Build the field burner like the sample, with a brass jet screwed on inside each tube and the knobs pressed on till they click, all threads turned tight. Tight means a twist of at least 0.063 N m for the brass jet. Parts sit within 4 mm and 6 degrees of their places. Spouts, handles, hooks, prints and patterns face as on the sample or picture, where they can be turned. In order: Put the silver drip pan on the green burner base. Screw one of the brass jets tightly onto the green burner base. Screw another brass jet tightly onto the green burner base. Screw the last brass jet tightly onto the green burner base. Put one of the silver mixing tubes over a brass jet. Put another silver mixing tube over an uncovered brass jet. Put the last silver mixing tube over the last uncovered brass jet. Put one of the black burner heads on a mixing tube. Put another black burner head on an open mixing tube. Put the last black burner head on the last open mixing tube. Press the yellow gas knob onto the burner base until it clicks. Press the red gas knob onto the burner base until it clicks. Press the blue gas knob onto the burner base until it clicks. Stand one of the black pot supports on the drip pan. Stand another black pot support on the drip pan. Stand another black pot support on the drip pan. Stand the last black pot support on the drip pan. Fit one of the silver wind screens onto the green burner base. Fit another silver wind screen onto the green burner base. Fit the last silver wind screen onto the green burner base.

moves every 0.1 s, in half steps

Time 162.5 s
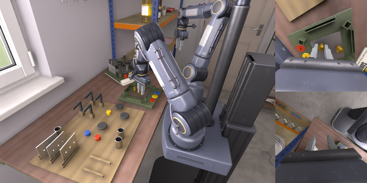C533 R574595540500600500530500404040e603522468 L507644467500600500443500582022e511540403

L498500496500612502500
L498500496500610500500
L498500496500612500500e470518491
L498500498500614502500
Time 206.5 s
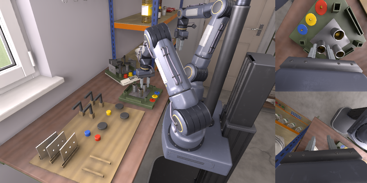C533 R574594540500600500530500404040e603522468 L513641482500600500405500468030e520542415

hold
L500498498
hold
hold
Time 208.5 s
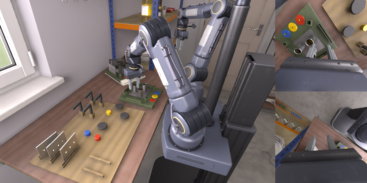C533 R574595540500600500530500404040e603522468 L494633461500600501410500456038e515534398

L428522419500490500500
L428520419500490500500
L435518425500492500500
L441520431500492500500
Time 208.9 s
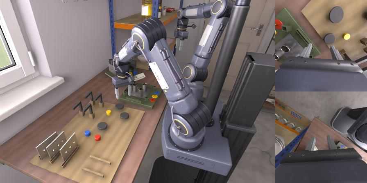C533 R574595540500600500530500404040e603522468 L480637445500600501414501450064e510534388

L458524450498492502500
L477530473498494502500
L491528488
L498518496
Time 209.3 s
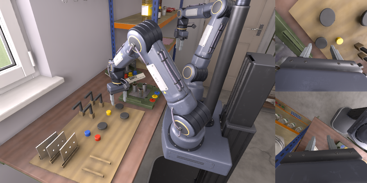C533 R574595540500600500530500404040e603522468 L475643440500600500415500447064e506536387

L502508498
L502502498
hold
hold
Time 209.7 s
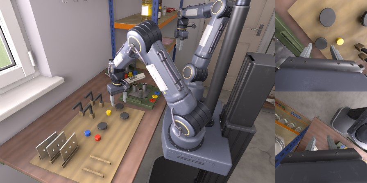C533 R574594540500600500530500404040e603522468 L475644440500600500415499447064e506536387

L502510496502500500500
L504522496
L504528494
L504524496
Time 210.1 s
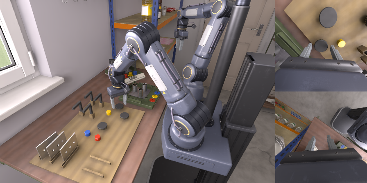C533 R574595540500600500530500404040e603522468 L475649439500600500415500447064e505537388

L504518498
L502510498
L500504498
hold
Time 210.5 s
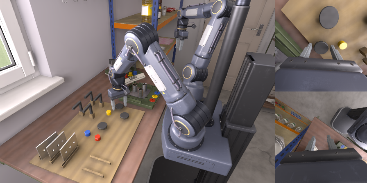C533 R574594540500600500530500404040e603522468 L475651439500600500415500447064e504538389

hold
L502498498500500500460
L502498498500500500460
L502498498500500500460
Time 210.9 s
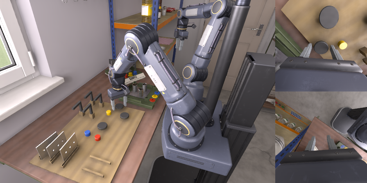C533 R574595540500600500530500404040e603522468 L475651439500600500415500447063e504538389

hold
L502500498500500500460
L502500498500500500490
L502498498500500500490
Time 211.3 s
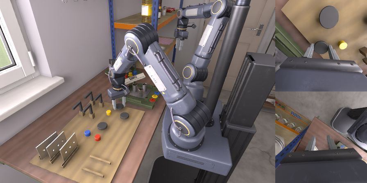C533 R574594540500600500530500404040e603522468 L475651439500600500415500447048e504538389

L502486498500500500490
L504472502
L513460519500502500500
L522456537500504500500
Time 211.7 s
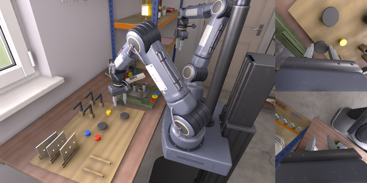C533 R574594540500600500530500404040e603522468 L477645442500600500415500448048e506537388

L533458557500504500500
L541460570502504500500
L546460578502504500500
L546460580500504500500
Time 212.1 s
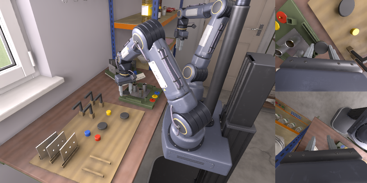C533 R574594540500600500530500404040e603522468 L485637457500600500413500450048e510536394

L546458580500506500500
L546460578500506500500
L543462572502504500500
L539468562502504500500
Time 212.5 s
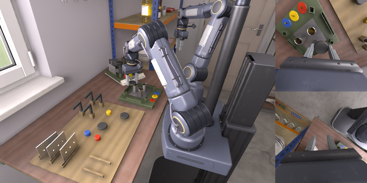C533 R574595540500600500530500404040e603522468 L494629474500600500412500453048e514538404

L528486545500504500500
L519504529
L509514514502502500500
L504516504
